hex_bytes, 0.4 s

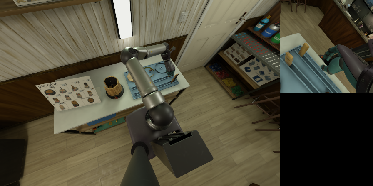R 270 707 546, -1 100 -1, 63 0 -78, 23, tips 15 28 125, 24 66 126, 6 66 125, -10 40 66, -22 39 59. Base. Camera 919, 0 90 43, 100 0 0

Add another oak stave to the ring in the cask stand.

B8796C88B8097FEAC2C18800800800800800800800800800800800800800800800800800800
